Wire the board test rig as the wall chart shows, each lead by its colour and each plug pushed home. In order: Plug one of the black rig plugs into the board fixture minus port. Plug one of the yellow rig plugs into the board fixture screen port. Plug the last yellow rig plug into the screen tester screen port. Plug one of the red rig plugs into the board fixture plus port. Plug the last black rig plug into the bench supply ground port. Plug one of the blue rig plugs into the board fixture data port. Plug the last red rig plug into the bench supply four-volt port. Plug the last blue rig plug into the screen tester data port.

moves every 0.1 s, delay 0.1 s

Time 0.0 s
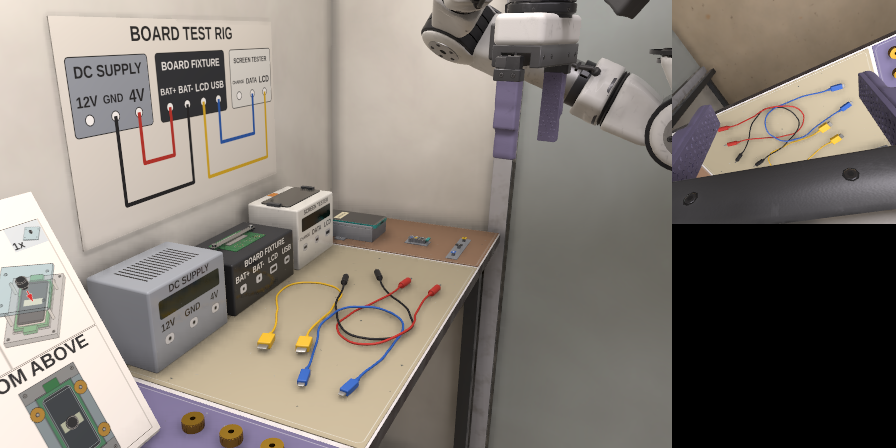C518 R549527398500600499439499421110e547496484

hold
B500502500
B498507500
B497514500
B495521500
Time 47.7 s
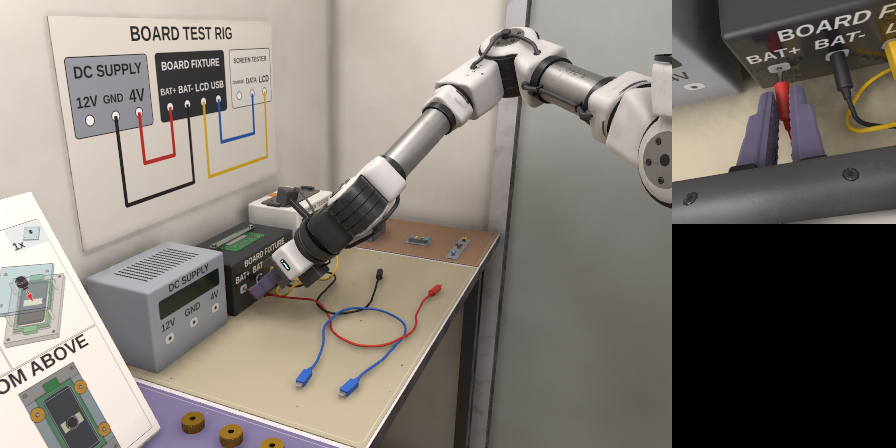C518 R467595457434568531543500590011e569510485

R492500504
R491500504
R490500505
R488500506e495499498
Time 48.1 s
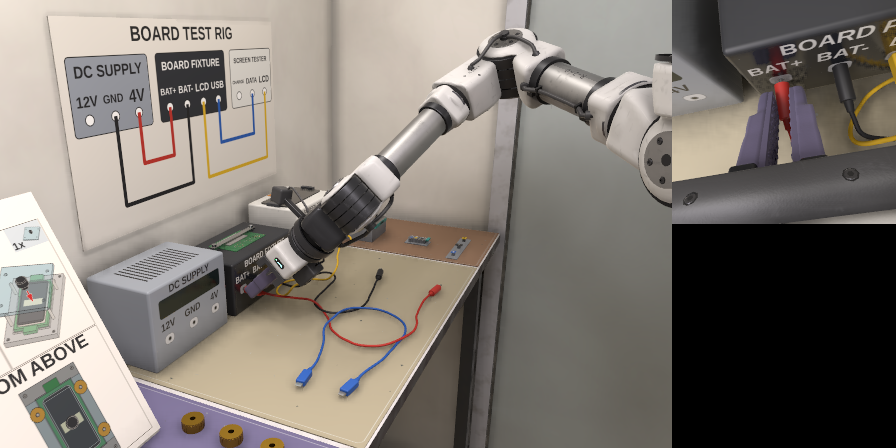C518 R465595458435569531543500590011e568510485

R490500505
hold
hold
R496500502
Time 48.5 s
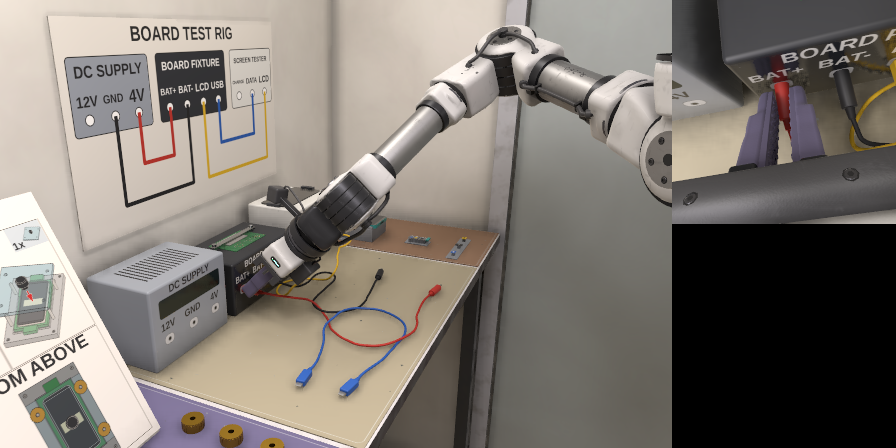C518 R465595458435570531543500590011e567509484

R500500500501500502514
R501500499
hold
hold
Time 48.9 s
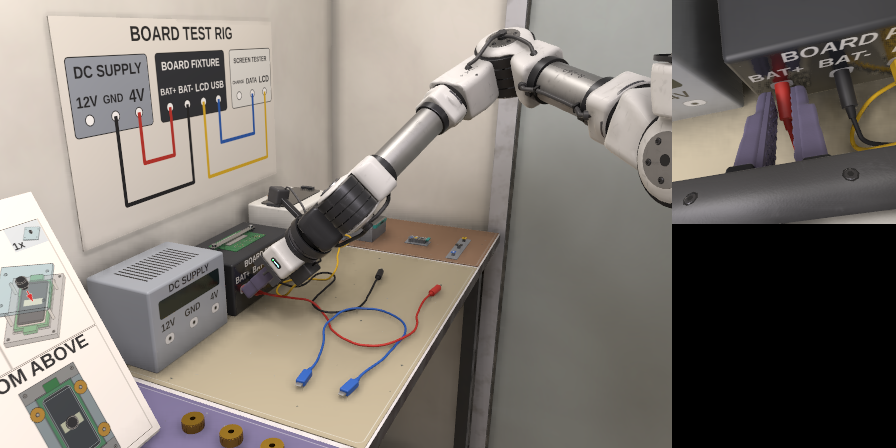C518 R465595458434569531543500590025e568510485

R502498500
R508489498500501500500
R515480498500503500521e509482498
R521482503500509500500e510483499
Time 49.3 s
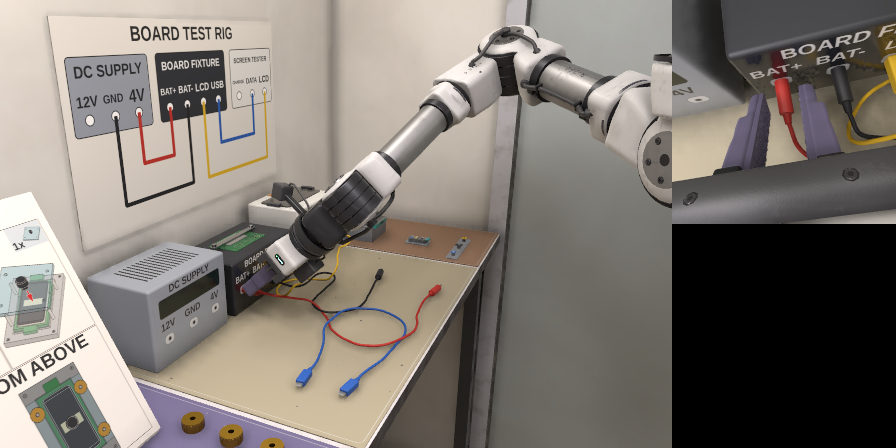C518 R468591457435568532544500590039e570507485

R525490510500515500500e508491500
R525498516500519500500e504499501
R524500517500520500500e502500501
R524500517500520499500
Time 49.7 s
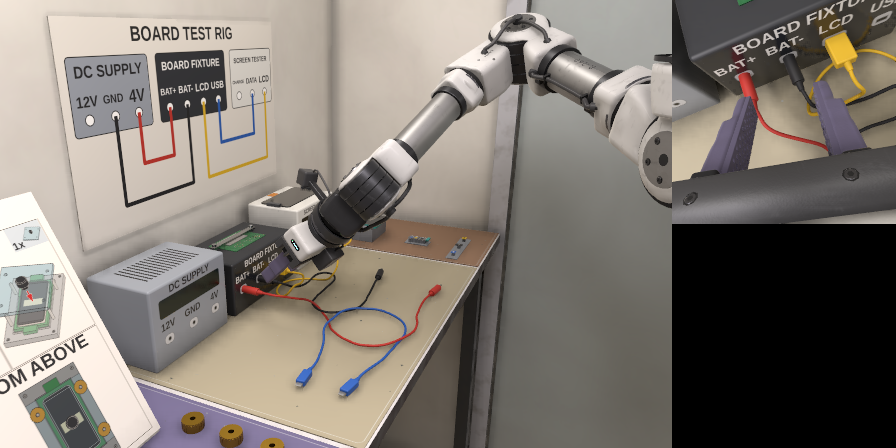C518 R478588463444569547564500576046e572505485

R524500517499520499500
R524500518500520500500
R525501517500520500500
R525501517500520500500e501501501
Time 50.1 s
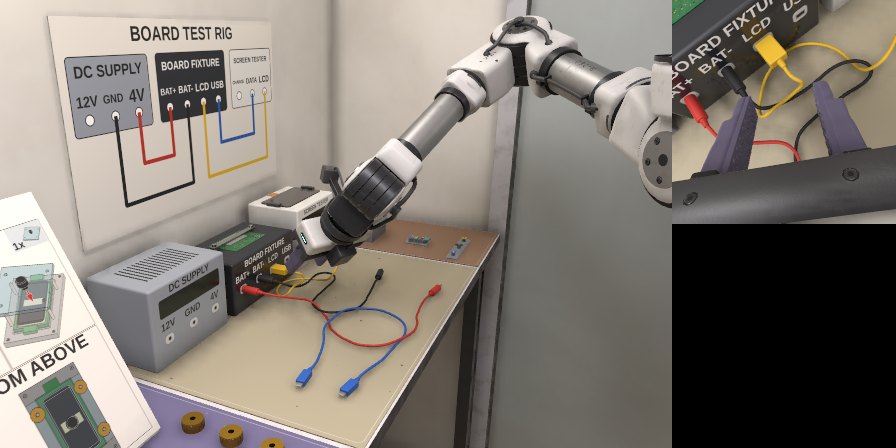C518 R488588470460569560583501555046e573506486

R524500517500520499500
R524500517500520499500
R524501516499520500500
R525501517499520500500
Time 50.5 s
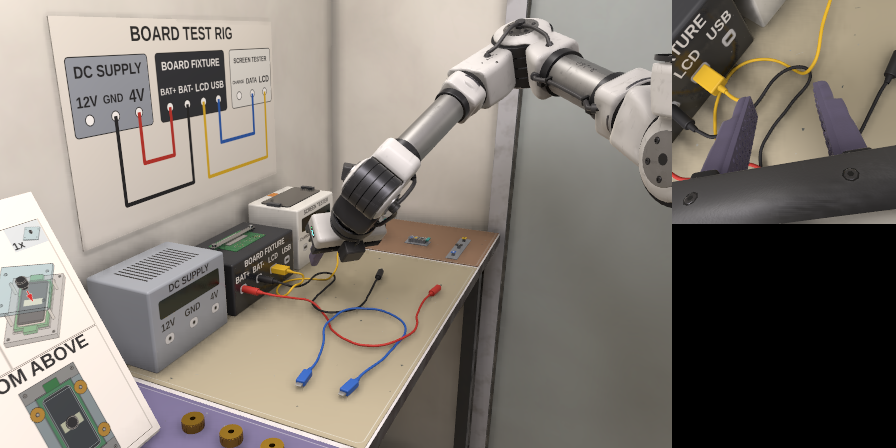C518 R498589477478570568596501530046e575507486

R525502517500520500500
R524503517500520500500
R524505516500520499500
R525507516500520499500
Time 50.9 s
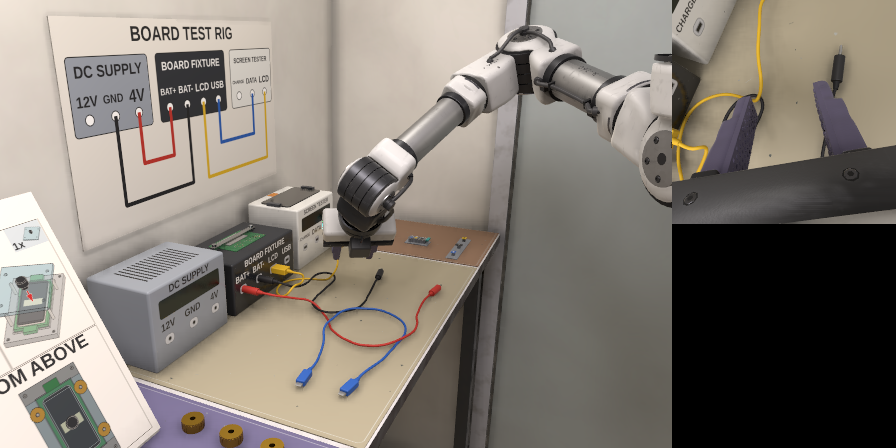C518 R508590484499570571600501501046e577510488

R524508516500519500500
R521507514500516500500
R516505511500513500500
R509503506500508500500
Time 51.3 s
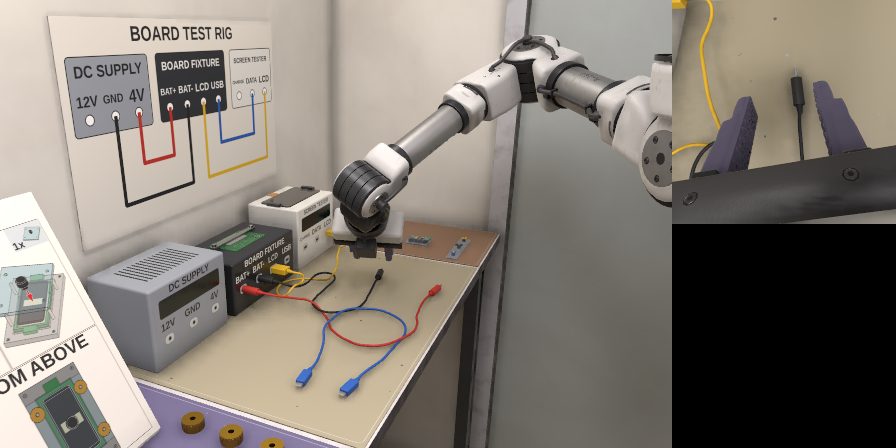C518 R517593489515571569598501478046e579513489

hold
hold
hold
R501508503500499500480
R502516507
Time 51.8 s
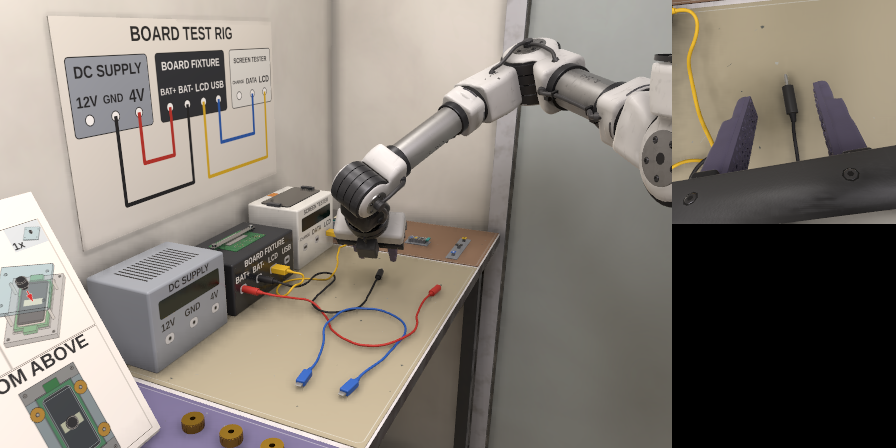C518 R518593490517571569597501475046e579514489

R503520508
R502518505499500500500e497507500
R501516503
R500513501
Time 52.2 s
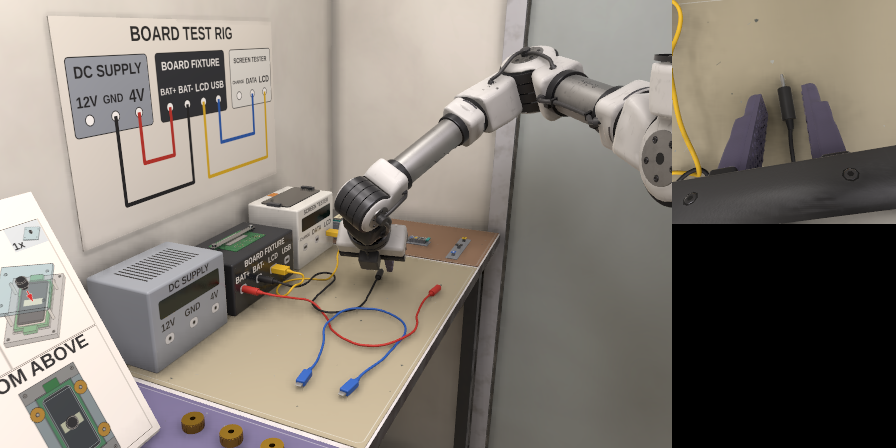C518 R519601493517571568597500476026e579517490

R500508500
R500503500
hold
R500501500500500500474
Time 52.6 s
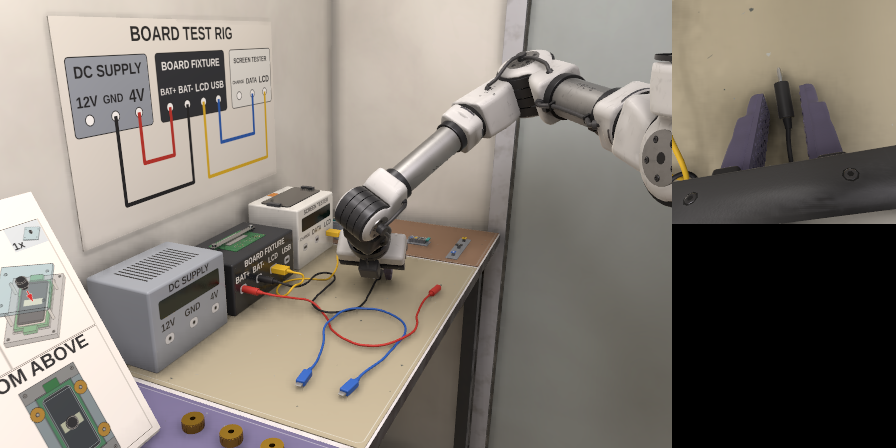C518 R519604493517571568597500476026e579518490

hold
hold
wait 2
R500501501
hold
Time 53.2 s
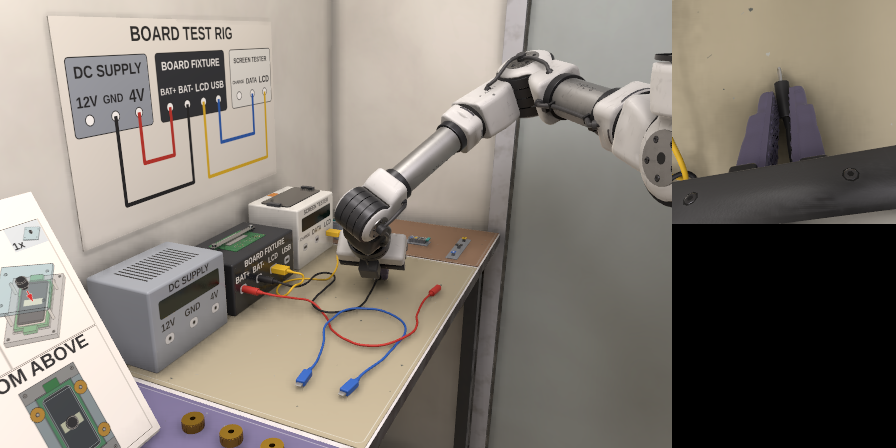C518 R519604493517571568597500476010e579518490

hold
R497489498500498500500
R494477493500495500500
R486471482500490500500
R479474473500485500500
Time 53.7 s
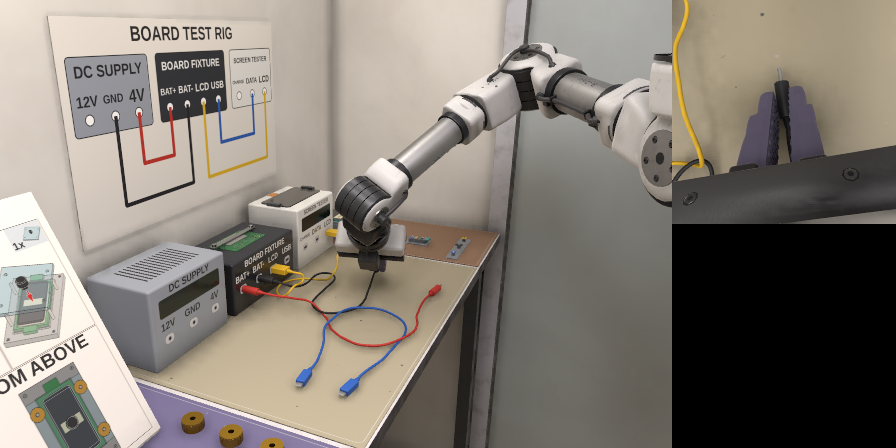C518 R516596489512571569598500483010e579514489

R473482467501481500500
R472489466501480500500
R472495465500480500500
R473498466500480500500
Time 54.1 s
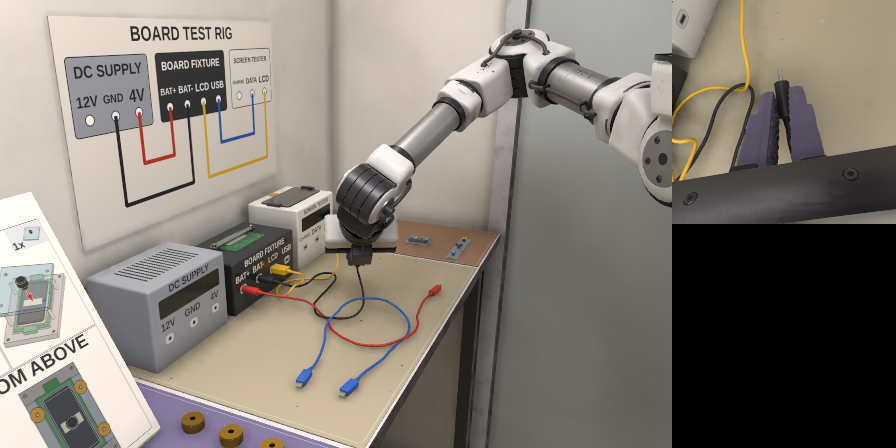C518 R505591475493570571599500510010e572510486

R473499466500480500500
R472499465500480500500
R472499465500481500500
R473500465500481500500e481498491
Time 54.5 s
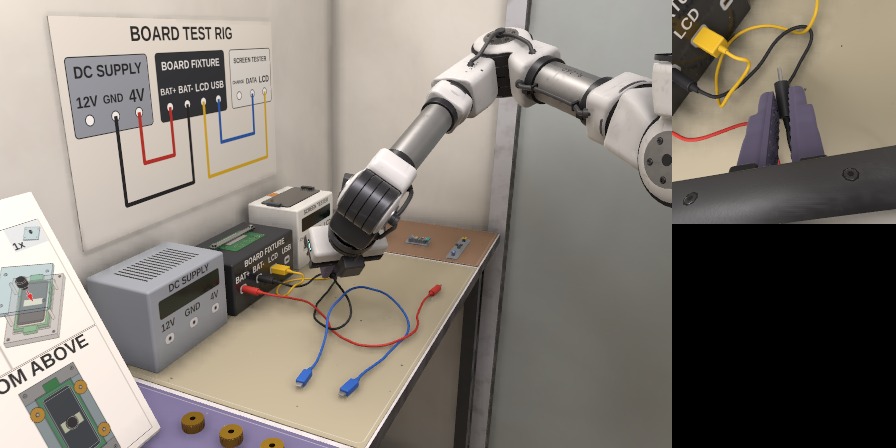C518 R494590461473570566593500538010e563510483

R473500465500480501500e482496490
R473499465500480500500
R473499465500480500500
R472499465500480500500
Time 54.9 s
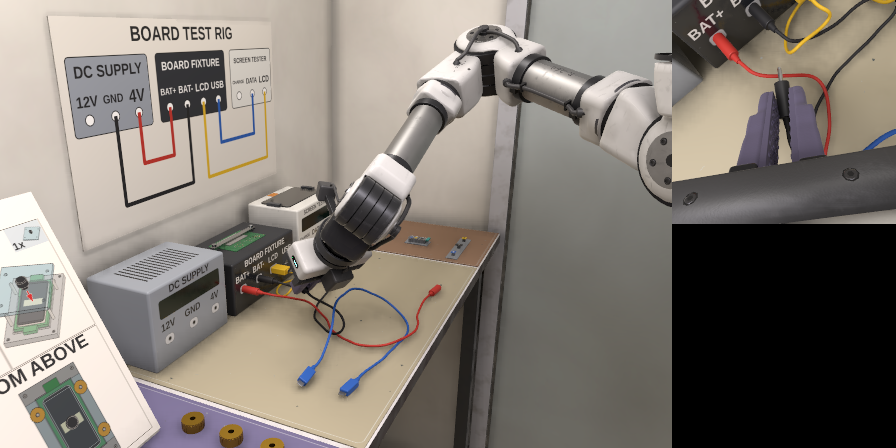C518 R482590446456570556578500562010e556509479

R472500464499480500500
R473500464499480500500e486499490
R473500465500480501500e487499491
R473500467500481501500e487500491
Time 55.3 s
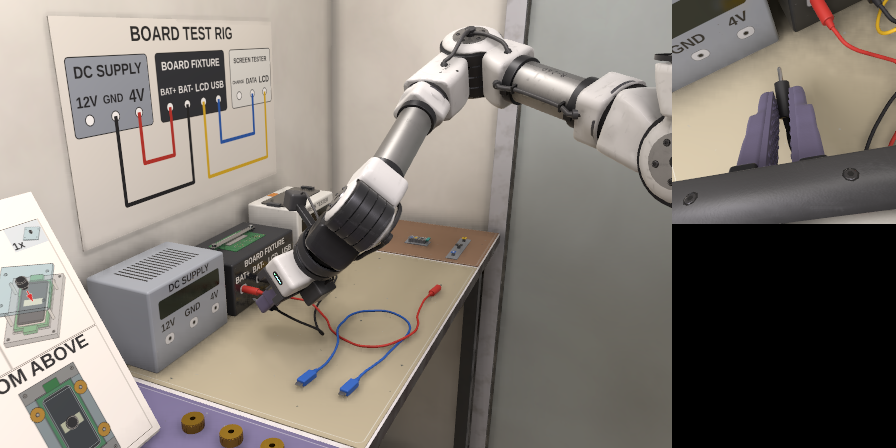C518 R471590431442570541558500582010e550509475

R474508477500484500500e489506494
R475514488500488500500e491510496
R480513498500493500500e495510499
R485507504e497506499
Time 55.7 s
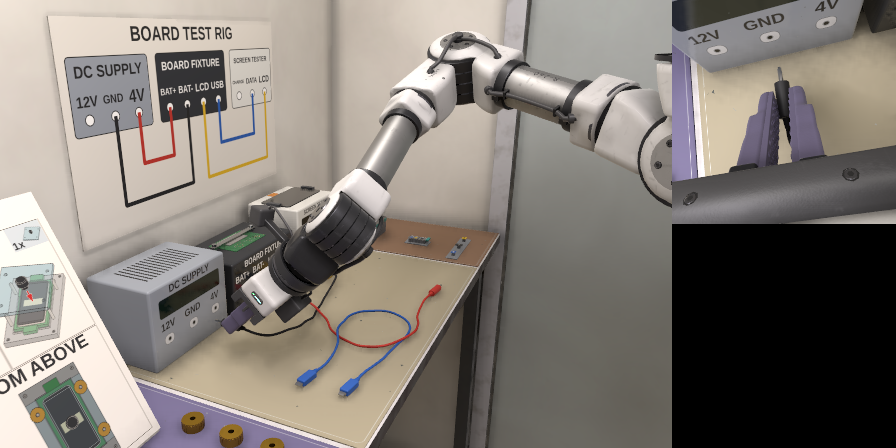C518 R461594425435570531542499591010e546512473

R489503506e499502500
R490501506e499501500
R493500503
hold
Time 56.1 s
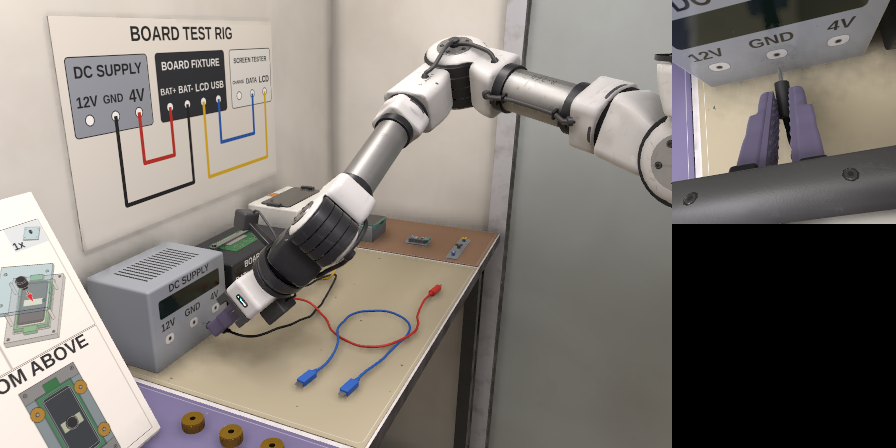C518 R457595427435570530542500591010e545513472

R500500500
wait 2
R498500501499500500500
R495500503
R493500504
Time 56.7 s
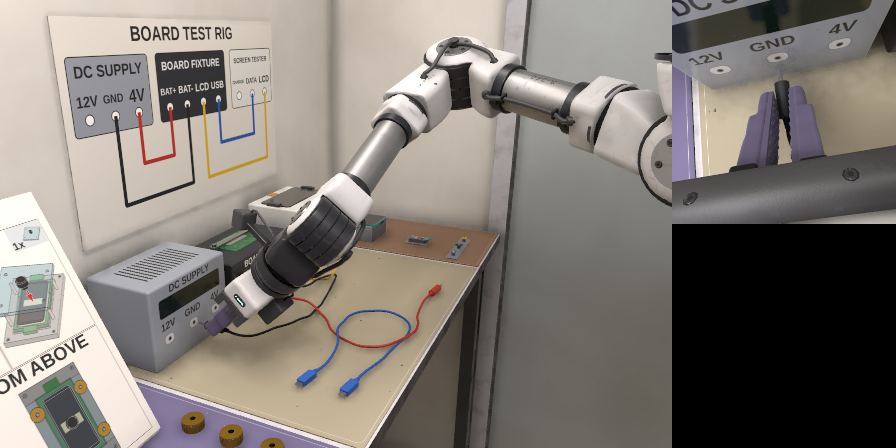C518 R456595427435570530542500591010e545513473

R493500504
R492500503
R492500504
R491499504
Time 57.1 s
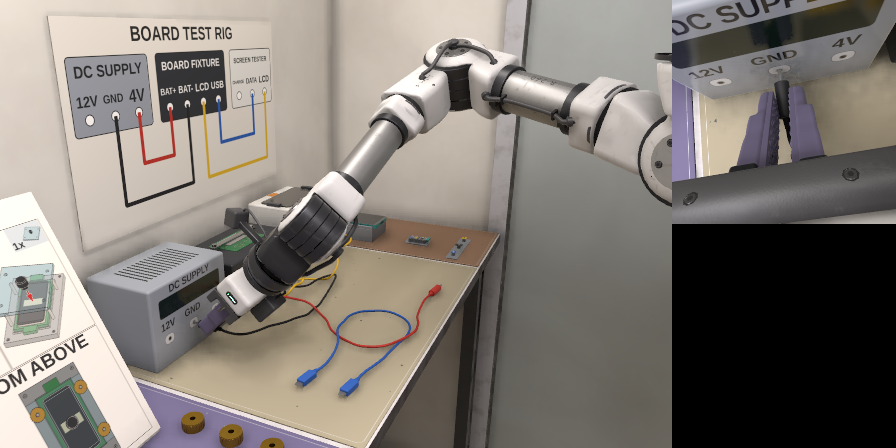C518 R454595429436571530542500591010e545514472

R490500505
R489500506
R487500507
hold
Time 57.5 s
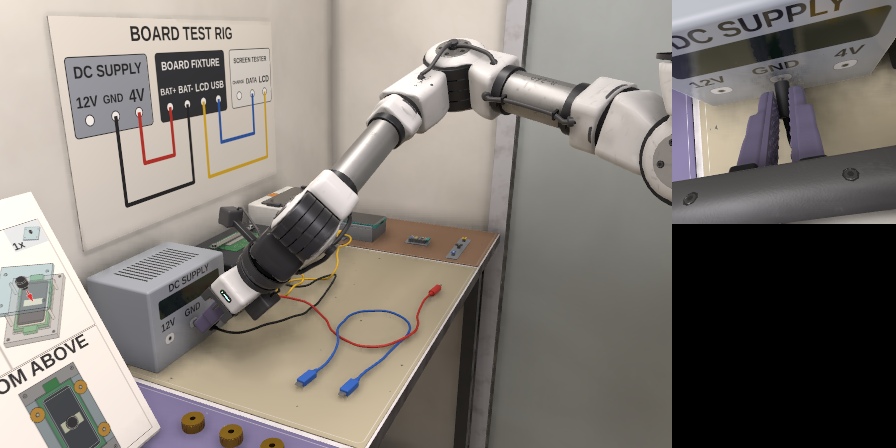C518 R452595430436571529542500591010e544514472

R491499505
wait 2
R496499503e500497499
R500499501500500502515
R500499500
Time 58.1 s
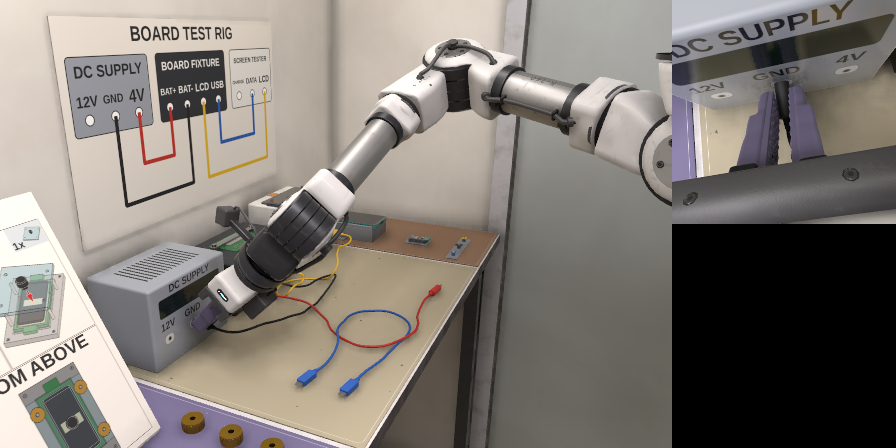C518 R452595430436571529542500591010e544513472

R500499500
hold
hold
hold
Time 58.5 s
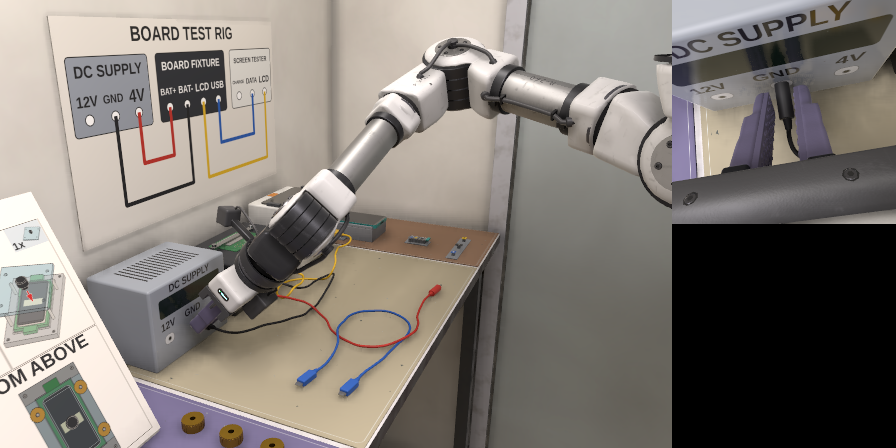C518 R451595430435571529542501591025e545513472

R502499499
R508490496500499500500
R514481494500496500522
R518482492500490500500
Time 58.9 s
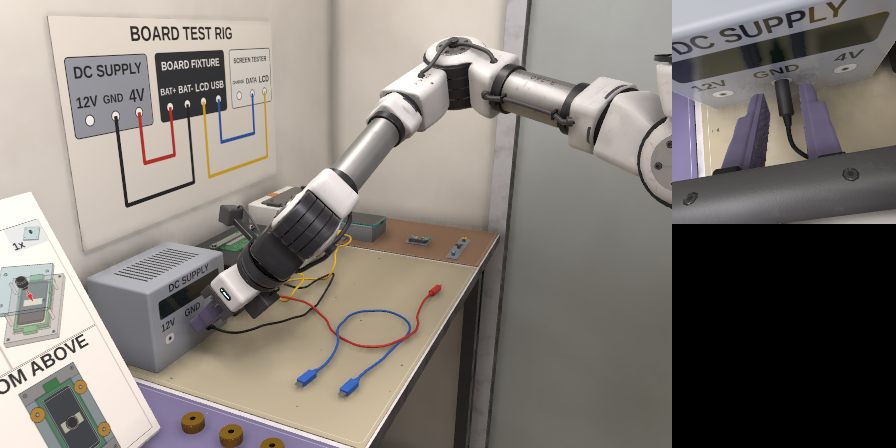C518 R454592429435570528541501591032e547510473

R519490491500485500500
R519498491500481500500e525489513
R518500492500480500500e526491513
R518501492500480500500e528504517
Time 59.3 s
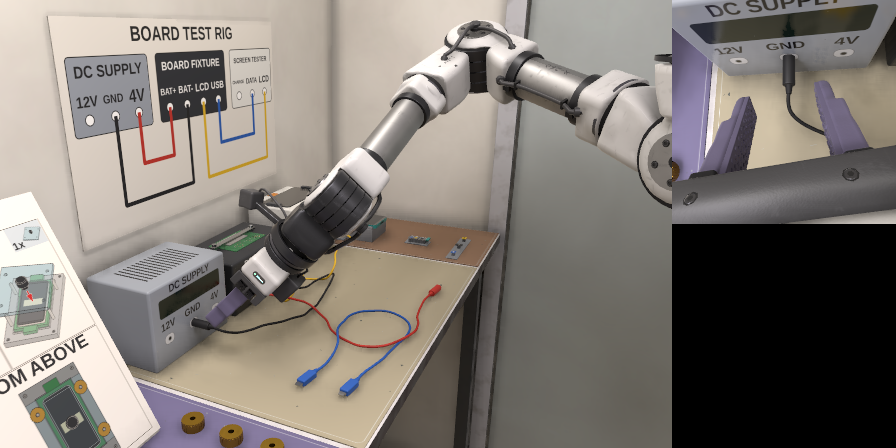C518 R461588425430570514520501598047e557505478

R517501492500480500500e529506517
R517501492500480500500e527504514
R517500492500480500500e527502512
R517500492500480500500e525501510
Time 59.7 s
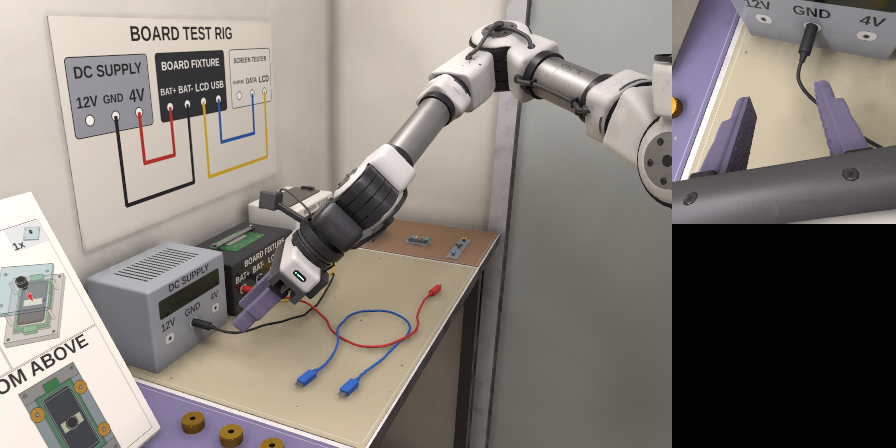C518 R468588422429570494491500600047e568507484

R517500493500480500500e523500508
R517500493500480500500e519491504
R518501492500480500500e514486500
R518502492500480500500e507476494
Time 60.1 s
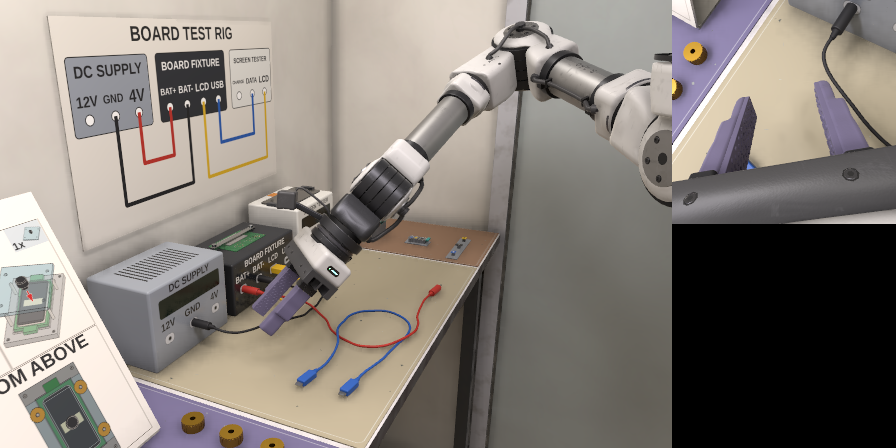C518 R476588419433570474463499593047e576505486

R518502492500480500500e498461485
R517503493500480500500
R516503494500481500500
R513503495500484500500e485469477
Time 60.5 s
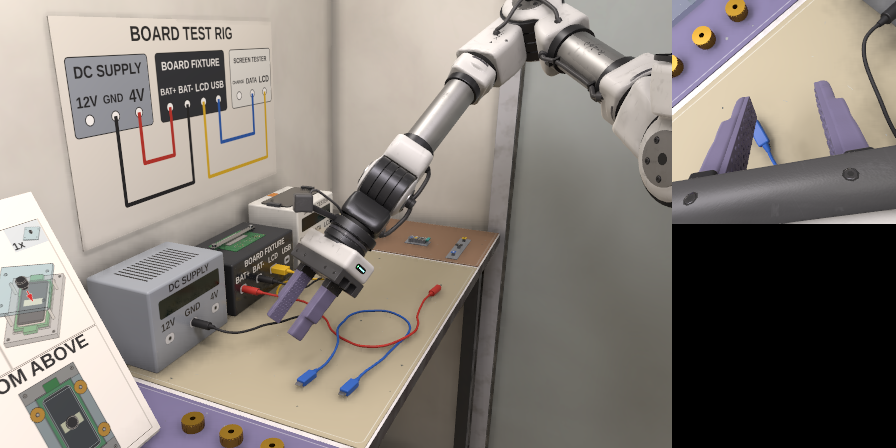C518 R483590416443570457439499579047e572487477

R510503496500488500500e494490491
R511505496500490499500e497499498
R510505496500490499500e497499499
R509504495500490500500e496500499
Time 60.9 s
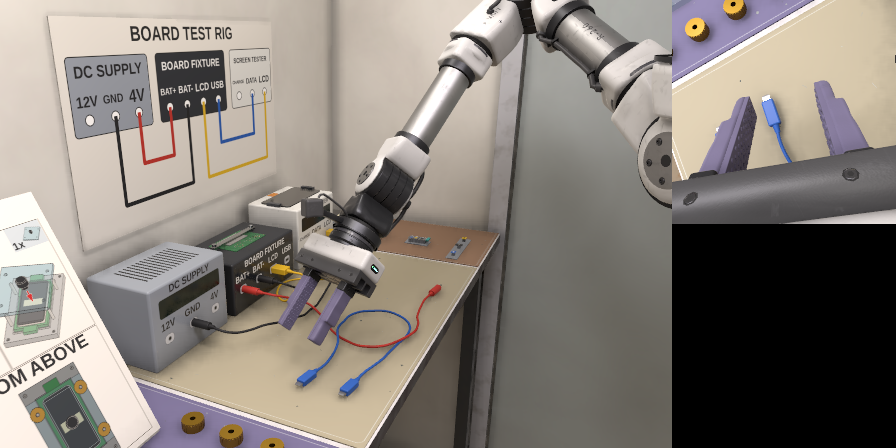C518 R488591414451570448426499567047e571485475

R510505496500488500500e495501498
R509504497500490500500e496500498
Re498500499
hold
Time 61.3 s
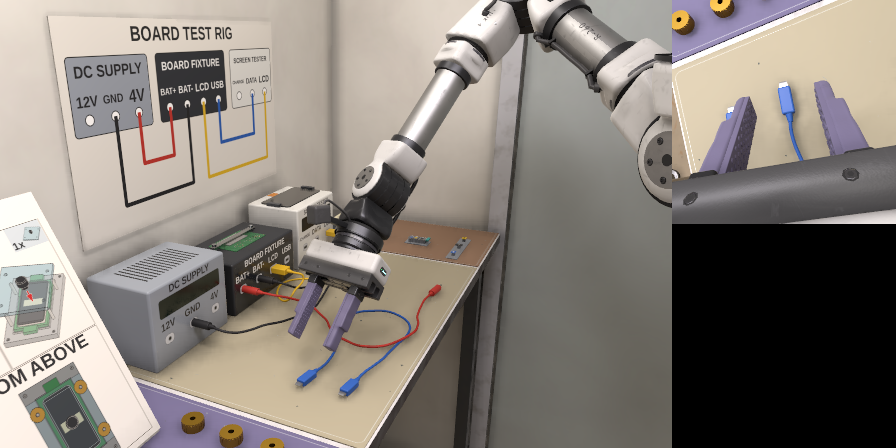C518 R491593412459570441417499556047e569485475

hold
R497508497500500499480
R495516493
R495520492e484515501
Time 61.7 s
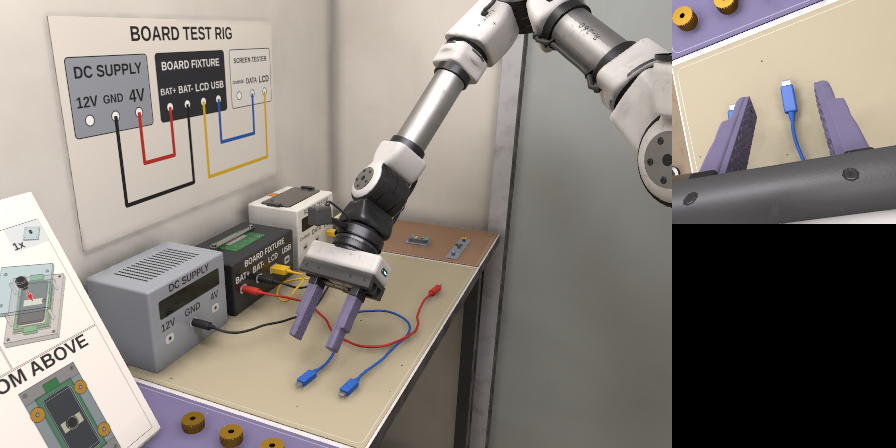C518 R491595412460570441417499556047e566487475

R496519495e486514501
R498516497e490513502
R499513498
R500508500
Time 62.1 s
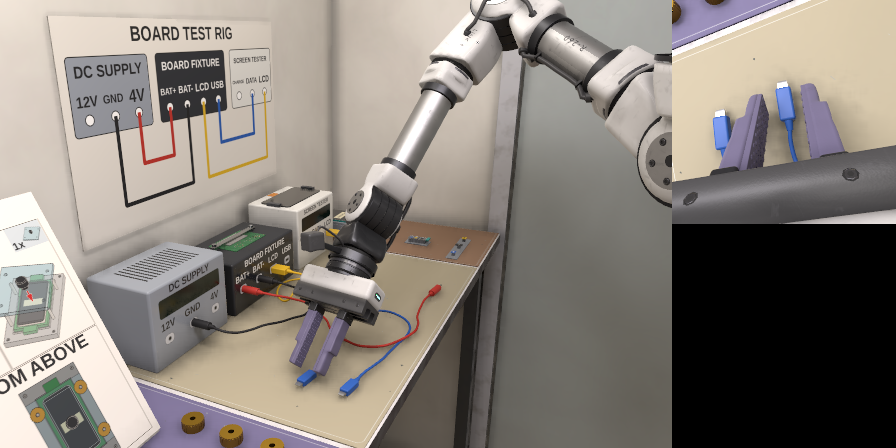C518 R489602409460570441417499556027e562493476

hold
hold
R500501500500500500473
hold
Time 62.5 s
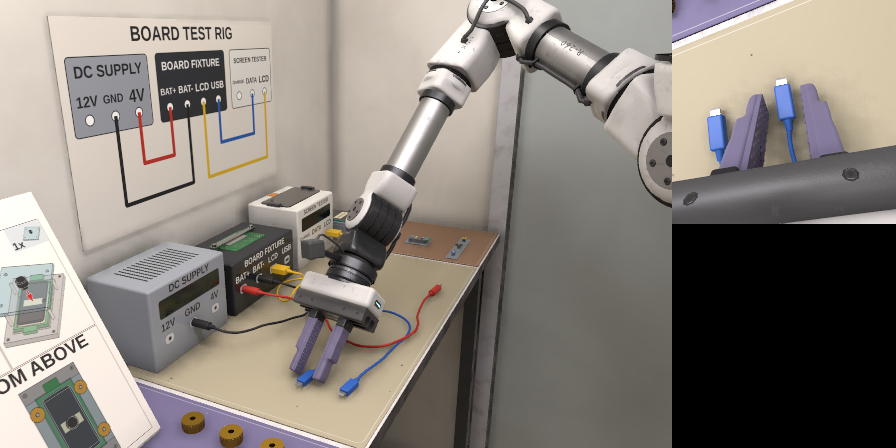C518 R489603409460570441417499556027e562494476

hold
hold
hold
hold
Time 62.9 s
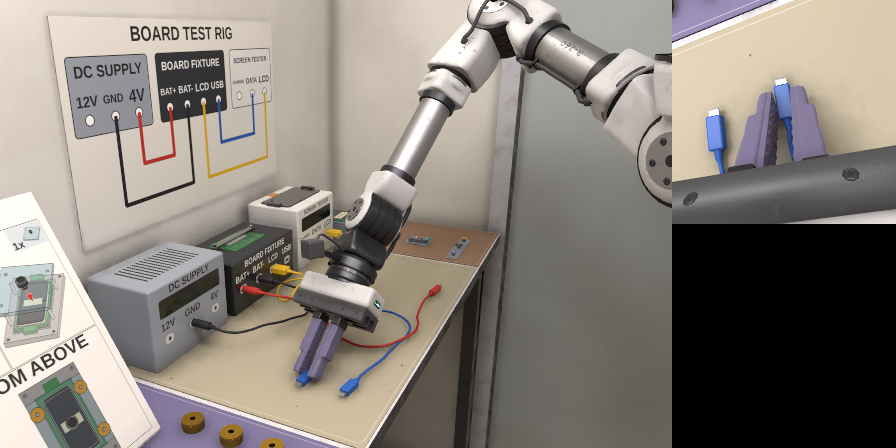C518 R489603410460570441417499556012e562494476

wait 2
R501489503500502500500
R501477509500505500500
R500471520500511500500
R500474529500516500500
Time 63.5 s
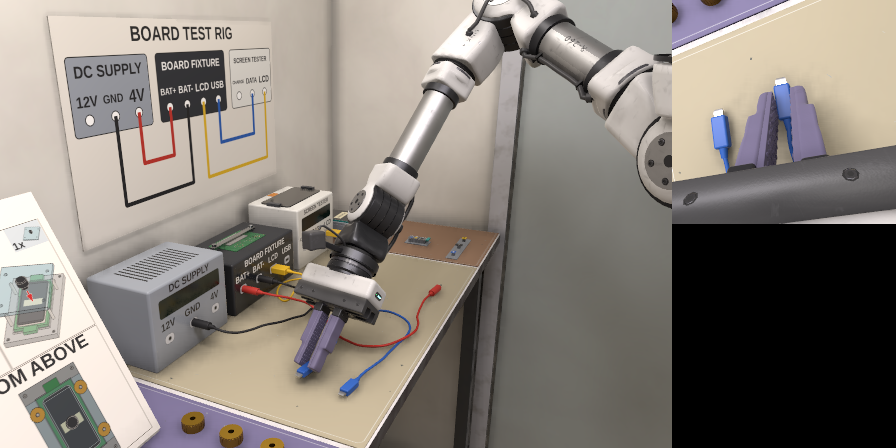C518 R489598412457570443420499560012e568487475

R500482535500519500500
R500490536500520500500
R500496536500520500500
R501498536500520500500
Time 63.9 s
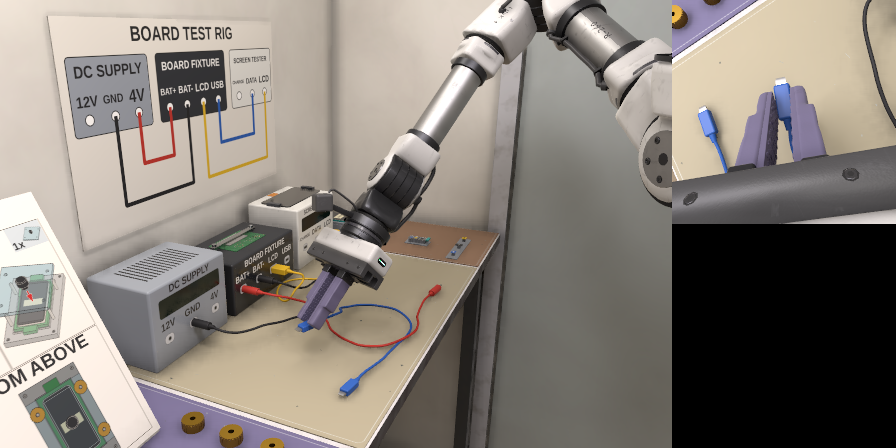C518 R489591426444571457439499579012e581485479

R501499537500520501500
R501500537500520501500e538529520
R500500536500520500500e538536520
R501500536500520500500
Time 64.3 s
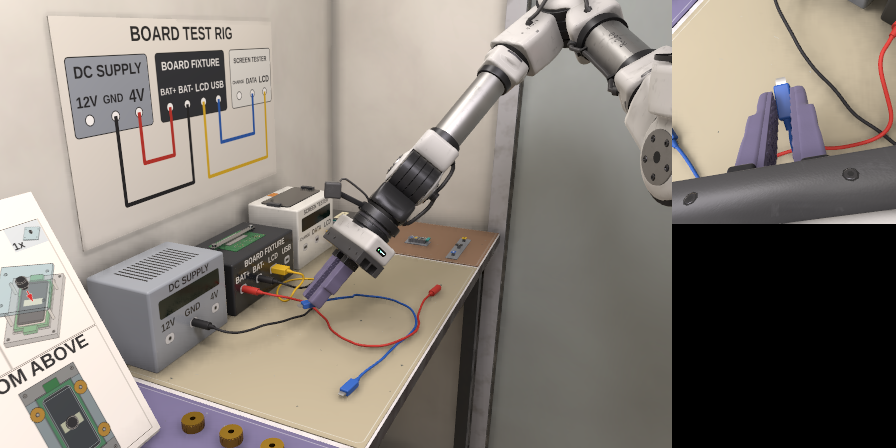C518 R489590442433570475464499593012e596496486

R501500536500520500500
R501499537500520500500
R500499537500520500500
R501499537500520501500e516523504
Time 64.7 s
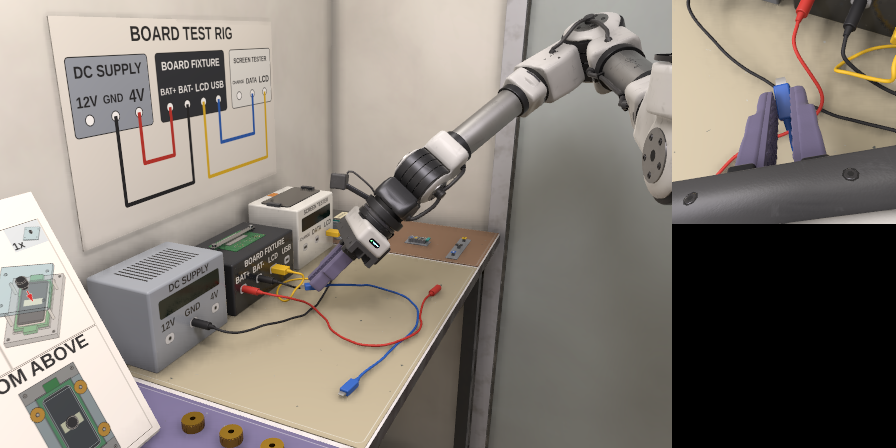C518 R490590457429570494492500600012e607508490

R501500537500520501500
R501499537500520500500
R501500536500520500500
R499501535501519500500e501513503
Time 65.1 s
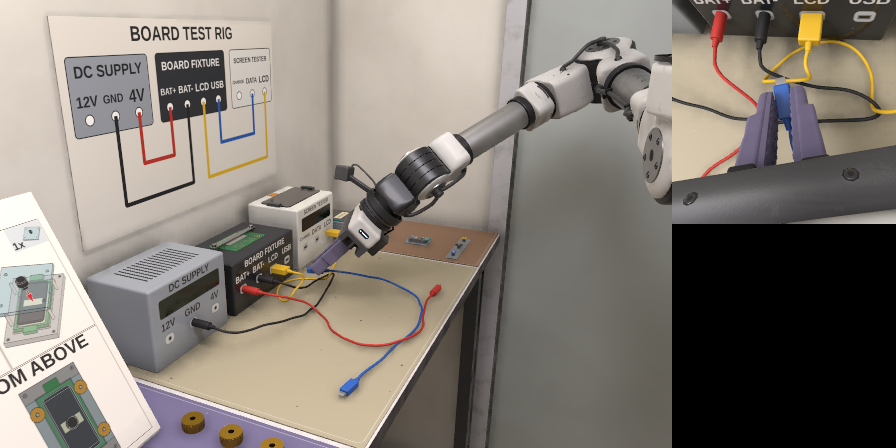C518 R490590472430570514521500598012e611516492

R495507531501516500500e492515503
R489512525500513500500e486517504
R487512516500508500500
R487508510
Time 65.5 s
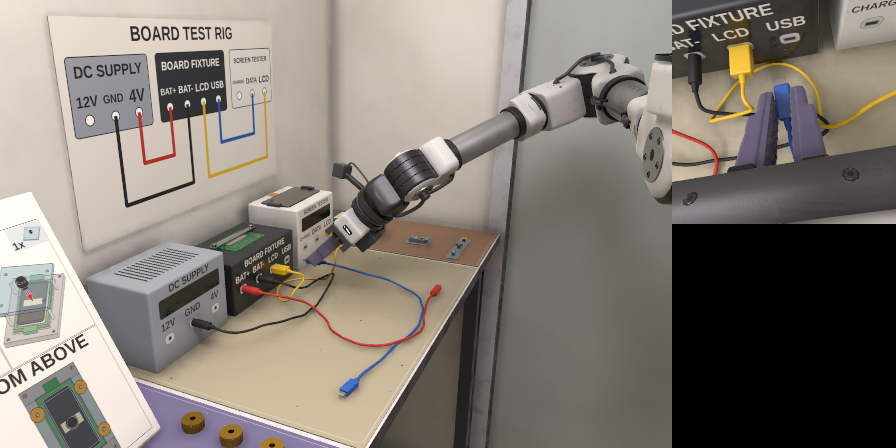C518 R488593484435570529541500591012e606522493

R488503506
R489500505
R493499503
hold
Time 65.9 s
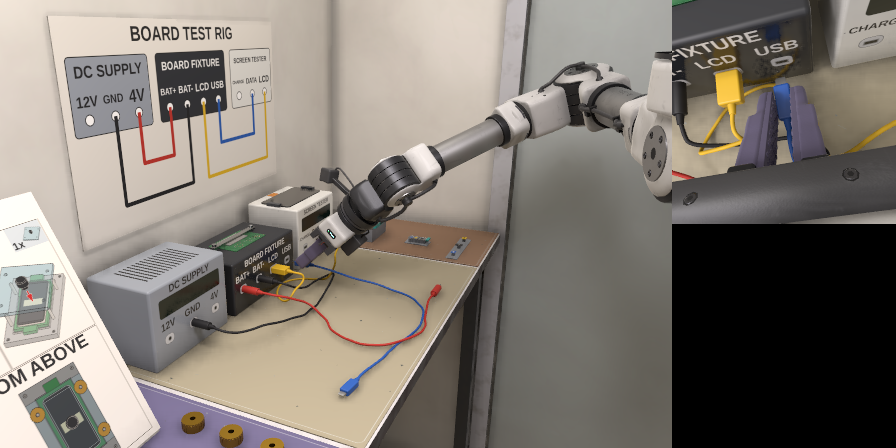C518 R483594487435570530542500591012e603523493

hold
hold
R500500502500501500500
R500500503500502500500
hold
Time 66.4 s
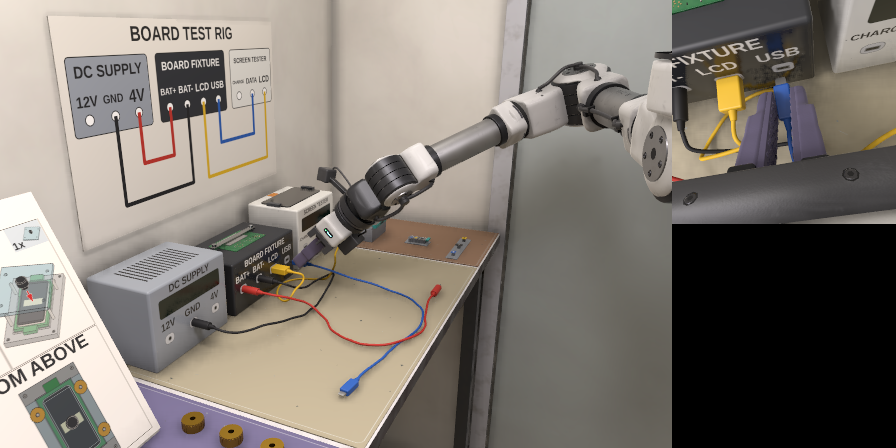C518 R483594488435570531543500590012e603523493

R500500501
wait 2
R499500500
R497501501
R494501503
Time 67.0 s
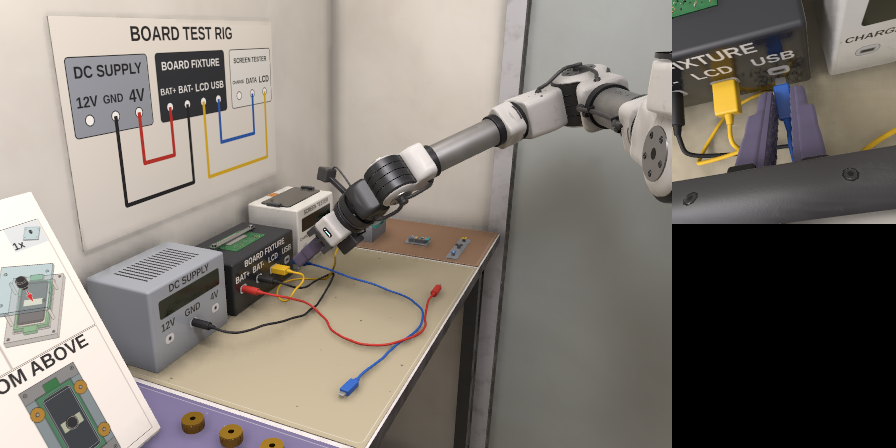C518 R482594488436570531544500590012e602524493

R493500504
R492499504e490496499
R492500504
R490500505501500500500
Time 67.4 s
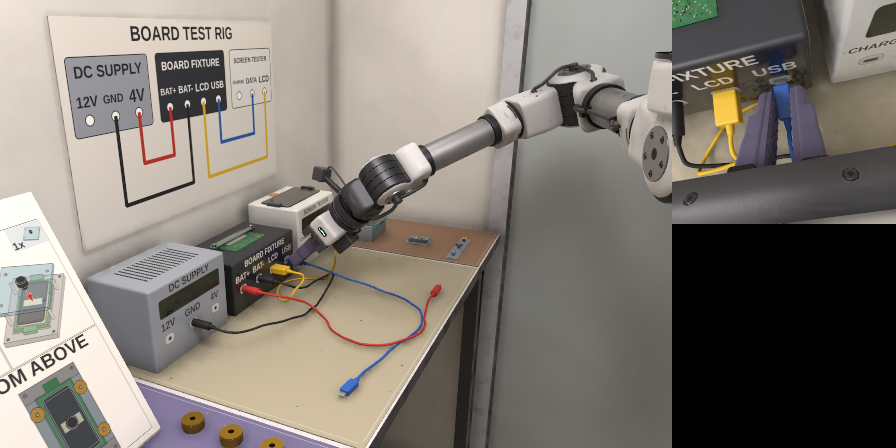C518 R480594489436570531544500590012e599522493

R490500505
R490500505
hold
hold
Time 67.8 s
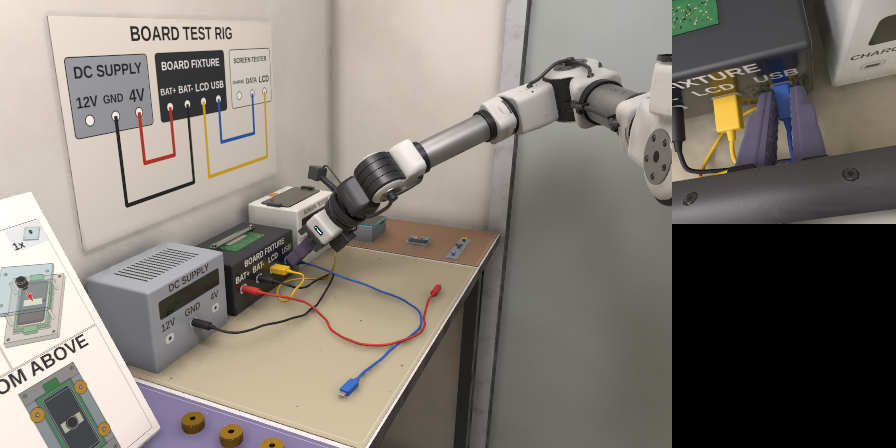C518 R480594489438572531544500590012e598521493

R496500503
R500500500501500502514
R500500500
R500500499
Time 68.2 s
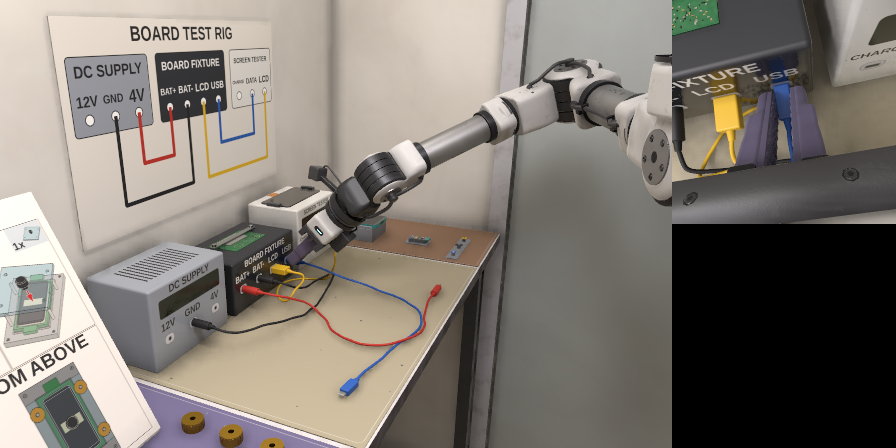C518 R480594489437571531544499590012e599522493

R500500500501500501500
R500500500
hold
R501498499
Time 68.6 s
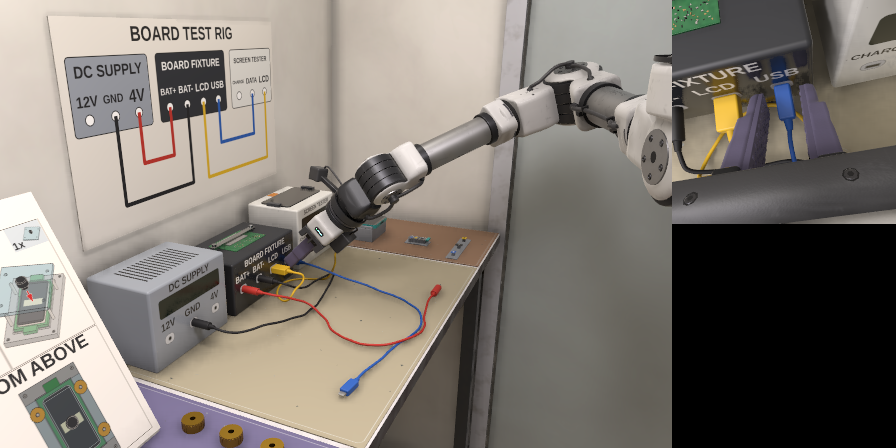C518 R480594489436570532544499590026e599523493

R508489496500501500500
R516481494500504500520
R522483492500510501500e513490499
R525491492500516500500
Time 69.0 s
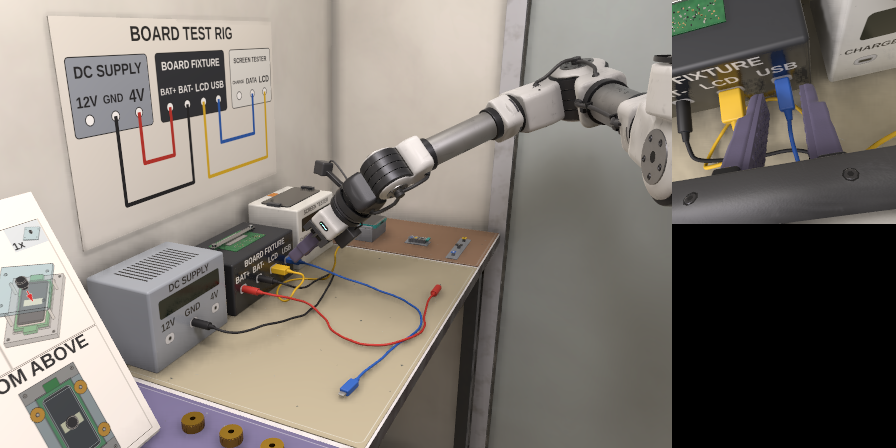C518 R484589488437570534547499588026e603519493

R526498493500519500500
R526500494500520500500
R525501494500520500500
R525501494500520500500
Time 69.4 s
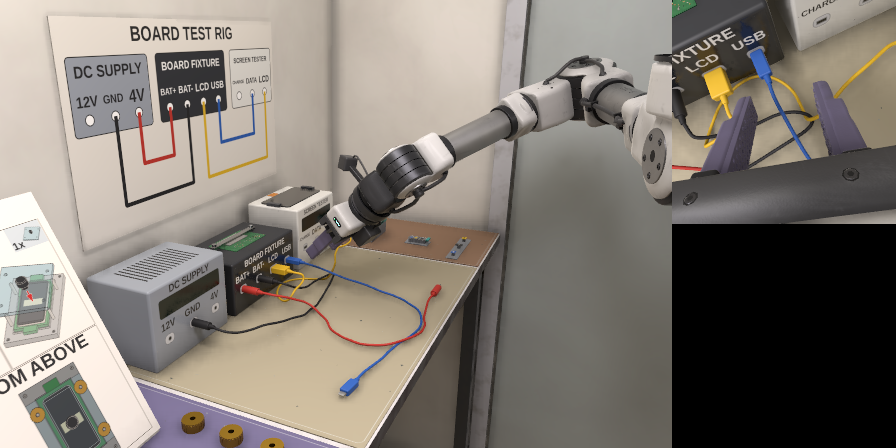C518 R495588485448570549569500572046e603522493

R525502494500521500500
R525501494500521500500e488504501
R525500493500520500500
R525500493500520499500
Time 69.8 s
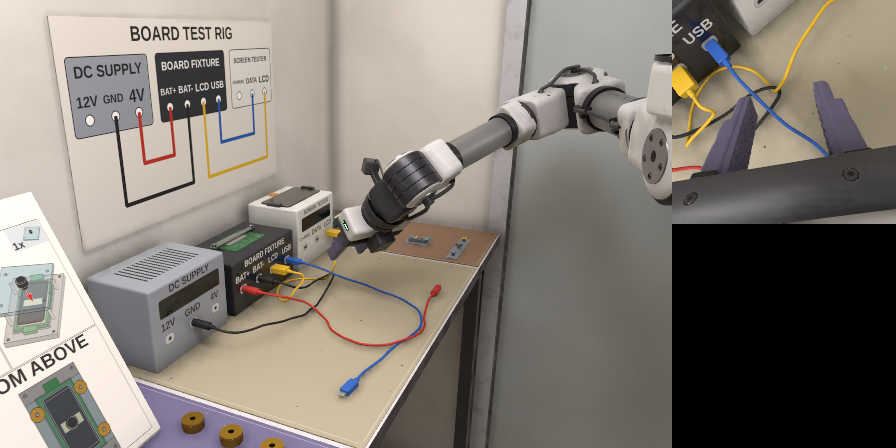C518 R505588482464570562587501549046e599525493

R525501493500520499500e485503500
R525501493500521500500e482489499
R526500494500521500500e481478497
R526500494500521499500e480475496
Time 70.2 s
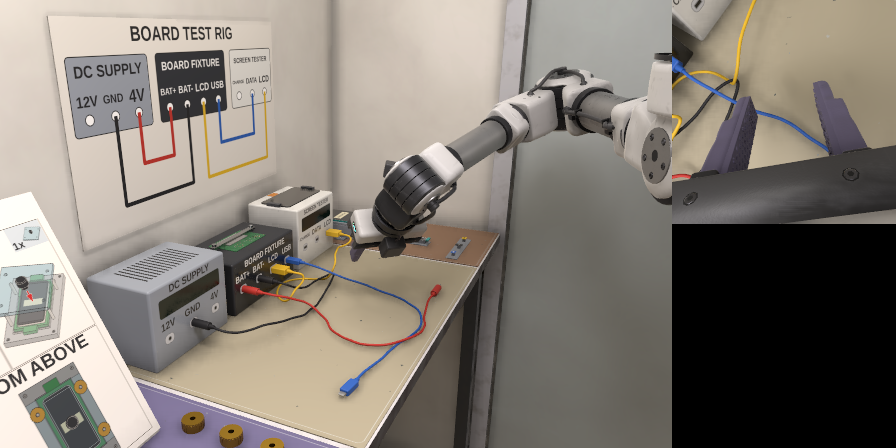C518 R516589479483570569597501522046e592522493

R526501494500520499500e480475494
R526502493500520500500e483475494
R526504493499521500500e484477493
R526505493499521500500e486485494
